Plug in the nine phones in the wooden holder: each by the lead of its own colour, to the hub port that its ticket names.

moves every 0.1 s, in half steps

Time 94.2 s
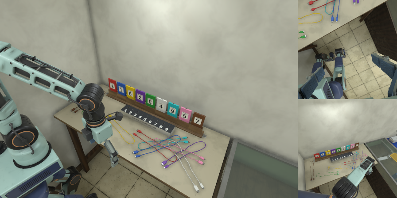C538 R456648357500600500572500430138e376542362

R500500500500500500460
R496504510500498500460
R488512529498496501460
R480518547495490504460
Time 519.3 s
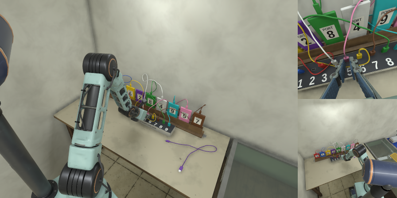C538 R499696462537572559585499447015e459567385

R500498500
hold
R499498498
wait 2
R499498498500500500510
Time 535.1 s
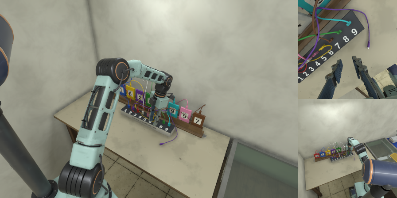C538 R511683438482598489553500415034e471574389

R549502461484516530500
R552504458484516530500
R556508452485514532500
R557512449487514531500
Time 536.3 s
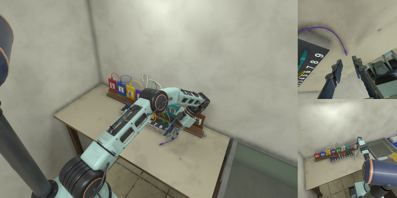C538 R530695419442579478535500406034e505604389

R483522500501500497500
R468544500
R464546502e477500518
R470538501
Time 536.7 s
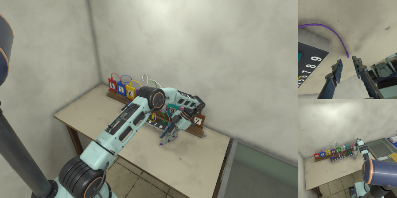C538 R525702419443579479535500406034e502603391

R480526504
R490512506
R495502509
R496496510
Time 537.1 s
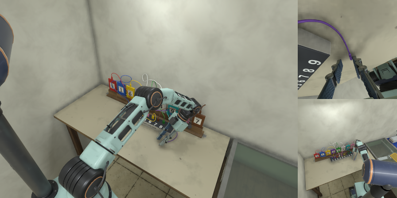C538 R522705420443579479535500406034e500604392

R496494510
R497494510
R507484501
R517476493
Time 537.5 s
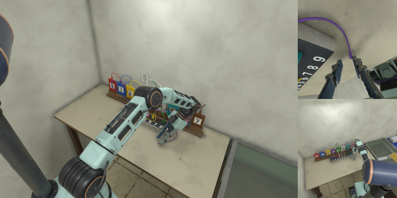C538 R522703422443579478535500406034e500604392

R522476489
R518484491
R509492496
hold
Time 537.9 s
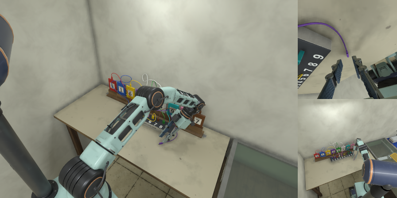C538 R526699420443579479535500406034e502603391

hold
R500500500
R499504498
R494520485500504500500
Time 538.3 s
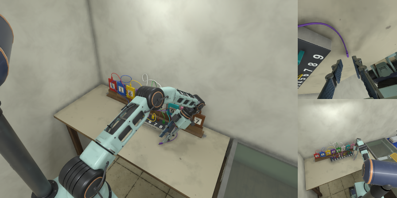C538 R525700420443579479535500406034e502603391

R489534472500508500500
R487532473
R491522484
R497510493
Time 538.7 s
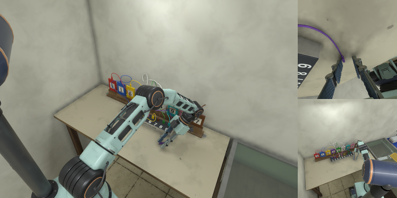C538 R523706415442579481532500405034e502601390

R500502494
R501496493
R501492493
R503492492
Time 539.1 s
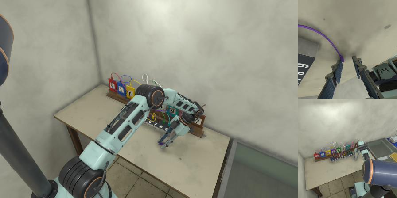C538 R523705414442579481532500405034e501600390

R503492490
R503496490
R504496494
R505488507
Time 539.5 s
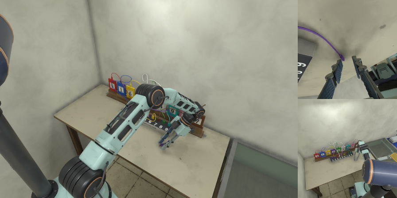C538 R524704412442579481532500405034e502599389

R507478517
R507478523
R507484519
R504492511
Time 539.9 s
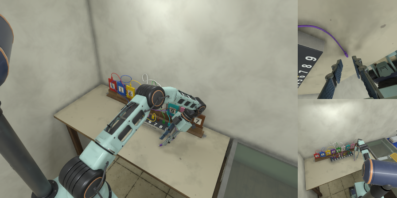C538 R526700416442579480532500405034e502600389

hold
hold
hold
R497506499501494497485
R495512498501488493500
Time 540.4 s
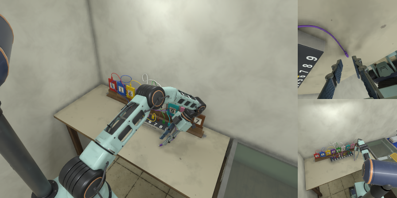C538 R526700416443580480533500406032e502600390

R493516499503484492500
R493518499503484492500
R493522499502490495500
R493526499
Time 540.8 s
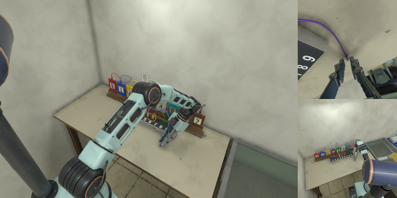C538 R524704416450583476543500410019e498598391

R497522497
R497516497
hold
hold
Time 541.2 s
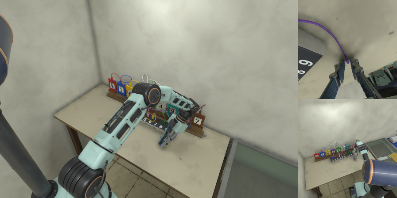C538 R524707416450583476543500410019e498599392

R499508498500500500491
R499508498500500500491
R499508498500500500491
R497506503500500500489
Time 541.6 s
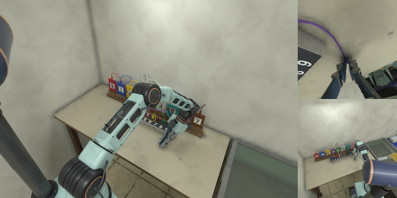C538 R524707415450583476543500410009e498599392

hold
hold
hold
hold
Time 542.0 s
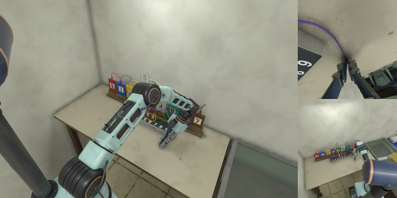C538 R524707415450583476543499410006e498599392

hold
hold
R499486503
R499462503
R501434502500502500500e484464493
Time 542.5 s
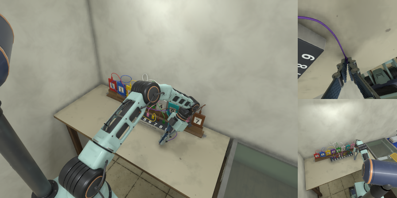C538 R523702416450583476543500410006e497597391

R501416502498504501500
R500402504498506501500
R495398504498506501500
R488396503498508501500
